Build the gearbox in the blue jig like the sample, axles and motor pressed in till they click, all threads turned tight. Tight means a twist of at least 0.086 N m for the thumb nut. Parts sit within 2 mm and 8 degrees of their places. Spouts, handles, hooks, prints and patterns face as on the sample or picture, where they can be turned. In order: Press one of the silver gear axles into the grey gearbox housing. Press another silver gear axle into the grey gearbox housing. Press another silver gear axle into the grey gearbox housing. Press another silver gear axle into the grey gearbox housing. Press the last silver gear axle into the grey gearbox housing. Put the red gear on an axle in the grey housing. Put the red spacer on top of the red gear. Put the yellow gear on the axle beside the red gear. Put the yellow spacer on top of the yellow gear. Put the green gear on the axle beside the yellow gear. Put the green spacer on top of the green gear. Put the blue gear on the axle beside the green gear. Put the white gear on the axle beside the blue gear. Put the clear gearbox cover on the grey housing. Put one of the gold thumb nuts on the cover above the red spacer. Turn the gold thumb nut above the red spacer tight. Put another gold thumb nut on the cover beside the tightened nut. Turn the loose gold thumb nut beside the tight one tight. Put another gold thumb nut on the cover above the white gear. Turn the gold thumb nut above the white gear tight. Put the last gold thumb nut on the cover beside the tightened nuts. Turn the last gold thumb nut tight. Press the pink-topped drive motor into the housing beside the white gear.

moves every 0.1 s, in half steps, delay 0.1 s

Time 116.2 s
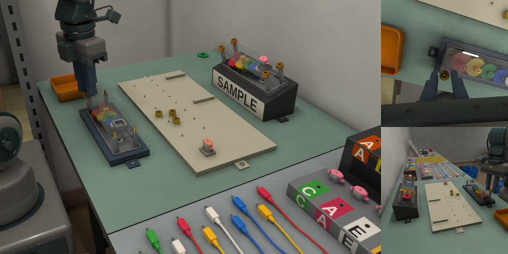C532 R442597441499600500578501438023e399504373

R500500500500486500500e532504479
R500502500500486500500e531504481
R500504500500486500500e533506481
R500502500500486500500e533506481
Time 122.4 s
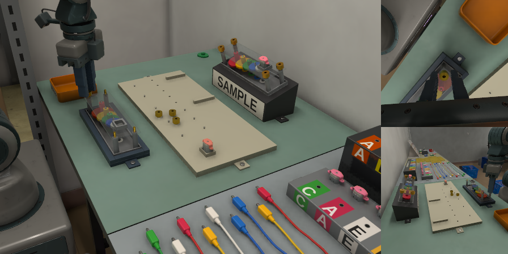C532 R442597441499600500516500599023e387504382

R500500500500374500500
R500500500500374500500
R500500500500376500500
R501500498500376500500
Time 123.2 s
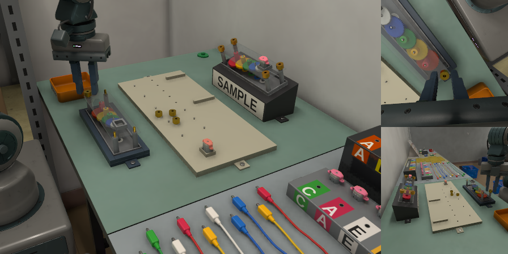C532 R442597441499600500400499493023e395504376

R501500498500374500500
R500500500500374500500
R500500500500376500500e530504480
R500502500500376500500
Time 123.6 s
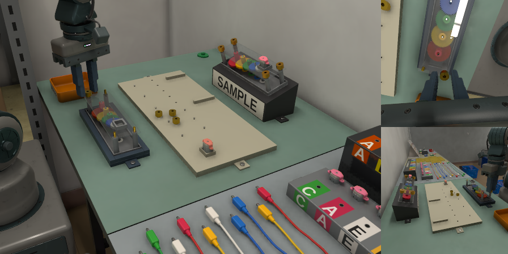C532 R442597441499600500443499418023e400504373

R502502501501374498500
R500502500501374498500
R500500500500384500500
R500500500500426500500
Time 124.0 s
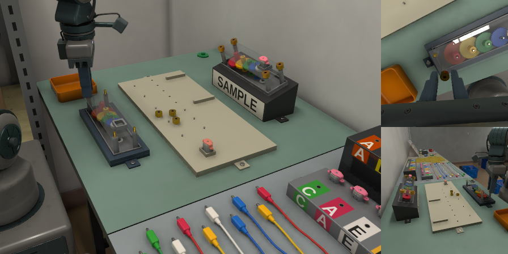C532 R442598441499600500529500404023e406505369

R499500502500470500492
R500500500
R500500500500500500493
hold
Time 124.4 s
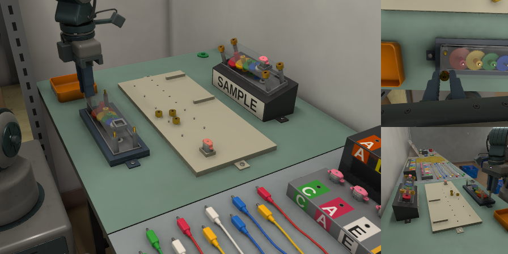C532 R442598441499600500559500419016e408506367

R500500500500508500493
R500500500500550500500
R500500500500596500500
R500500500500620500500
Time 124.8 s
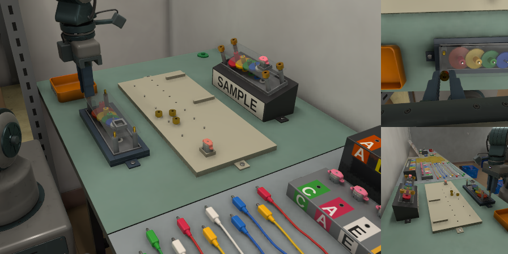C532 R442598441499600500548500412016e407506368

R500500500500624500500
R500500500500626500500
R500500500500626500500
R500500500500626500500
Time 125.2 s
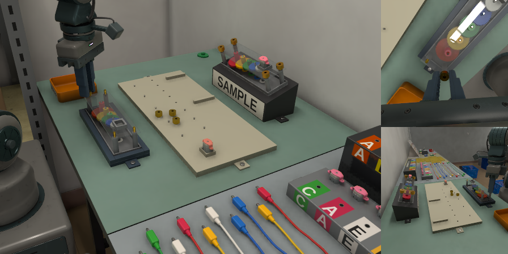C532 R442598441499600500463499407016e401505372

R500500500500624500500
R500500500500624500500
R500500500500626500500
R500500500500626500500
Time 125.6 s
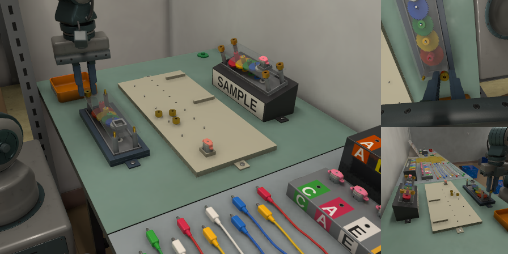C532 R442598441499600500404499471016e396504375

R500500500500626500500
R500500500500624500500e486498512
R500500500500624500500
R502500501500626500500
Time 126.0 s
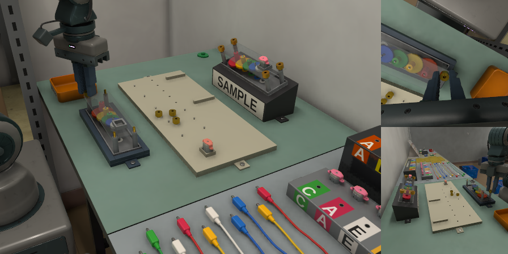C532 R442598441499600500418499557016e392504379

R502500501500626500500
R502500501500626500500
R502502501500624500500
R503502499500624500500
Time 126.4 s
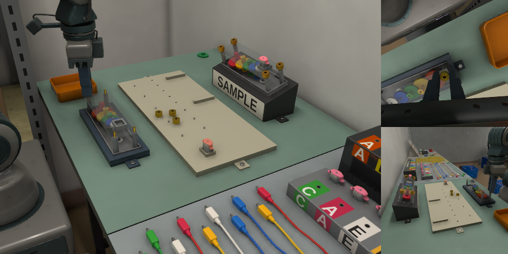C532 R442598441499600500493500600016e388504382

R503502499500626500500
R503500499500626500500
R500500500500626500500
R500502500500624500500
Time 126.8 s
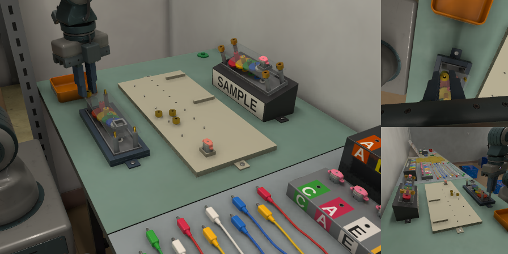C532 R442598441499600500574501568016e384504386

R500502500500624500500
R500500500500626500500
R500500500500618500500
R500500500500576500500
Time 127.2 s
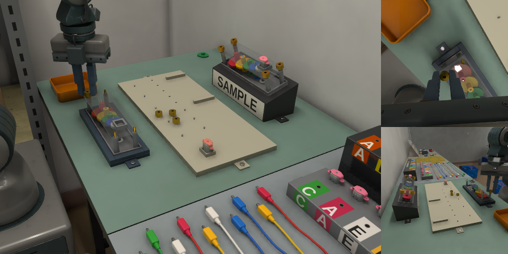C532 R442598441499600500599501484016e379505391

hold
hold
hold
R500500500500500500510
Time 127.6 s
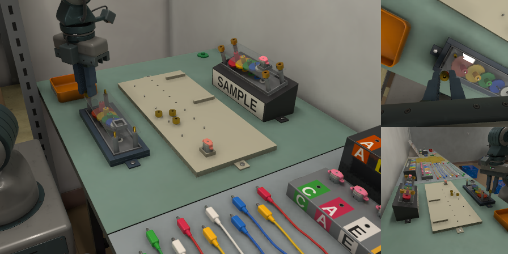C532 R442598441499600501588501453016e377506393

R500500500500500500507
hold
hold
R500500500500474500500
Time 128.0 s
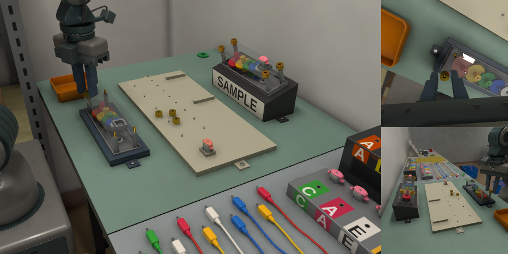C532 R442598441499600500588501453023e377506393

R500498500500426500500
R502496501500388500500
R502498501500376500500
R500500500500376500500
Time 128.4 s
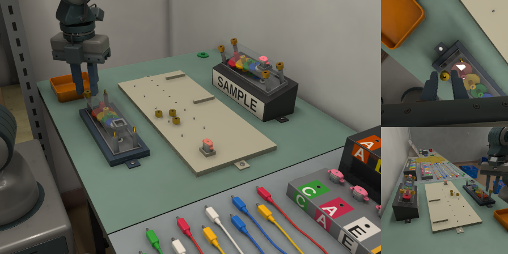C532 R442597441499600500600501496023e380505390

R498500499500376500500
R501500498500374500500
R500500500500374500500
R500500500500374500500
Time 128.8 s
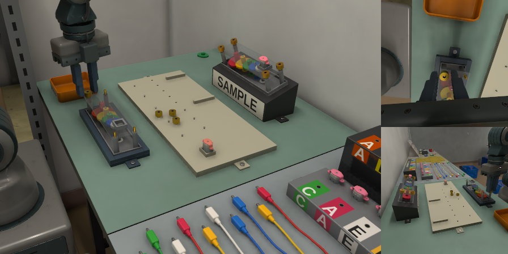C532 R442597441499600500566500575023e384504385

R500500500500376500500
R500500500500376500500
R500500500500376500500
R500500500501374498500e524500478
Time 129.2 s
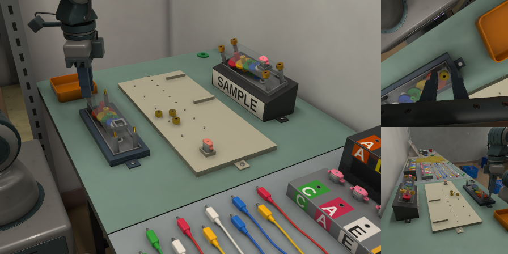C532 R442598441499600500482500598023e389504382

R500500500501374498500
R500500500500374500500
R500500500500376500500
R500500500500376500500
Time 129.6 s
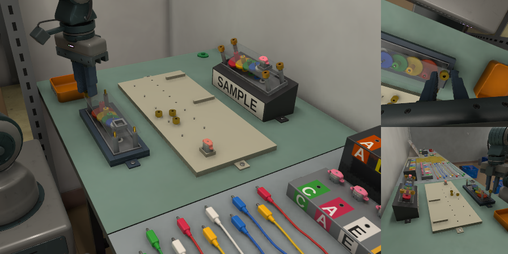C532 R442598441499600500412499547023e393504378

R499500497500376500500
R500500500500374500500
R500500500501374498500
R500498500501374498500
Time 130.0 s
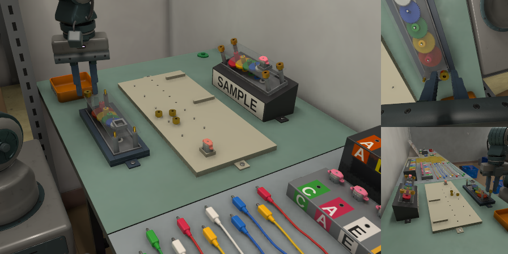C532 R442598441499600500408499461023e397504375

R501498498500376500500
R502500501500376500500
R500502500500374500500e531506481
R500502500500374500500
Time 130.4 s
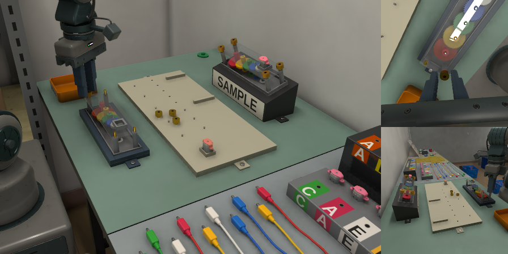C532 R442597441499600500473500404023e402504371

R500502500500376500500
R500500500501402498500
R500500500501450498500
R500500500500486500492
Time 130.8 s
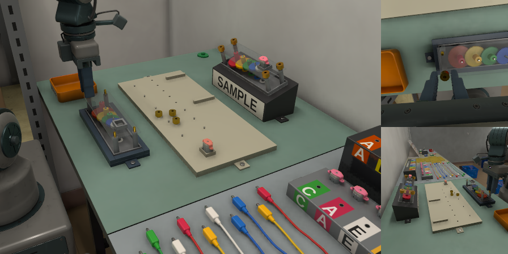C532 R442598441499600500554500416023e408506368

hold
R500500500500500500493
hold
R500500500500528500494
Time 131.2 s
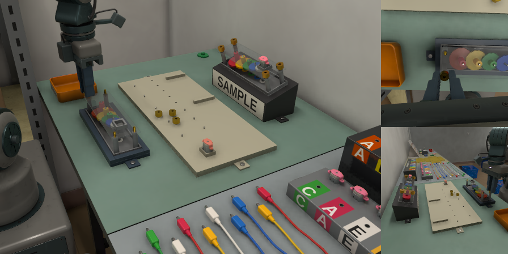C532 R442598441499600500559500419015e408506367

R500500500500576500500
R500502500500610500500
R500502500500622500500
R500502500500626500500
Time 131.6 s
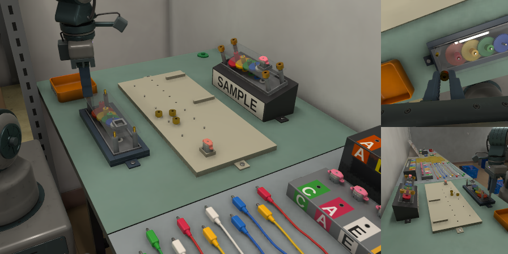C532 R442598441499600500518500402015e405505370

R500502500500626500500
R500502500500626500500
R500502500500624500500
R500502500500624500500
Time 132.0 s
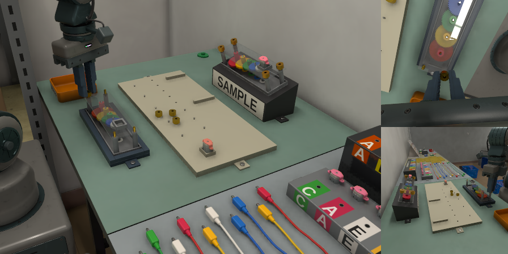C532 R442598441499600500434499425015e399504373

R500502500500626500500
R500502500500626500500
R500502500500626500500
R500502500500624500500
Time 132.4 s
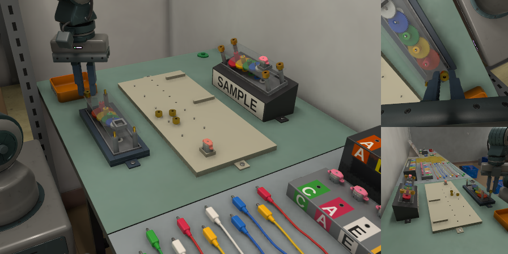C532 R442598441499600500401499516015e393504378

R500502500500624500500e487498513
R502502501500626500500
R502502501500626500500
R502502501500626500500
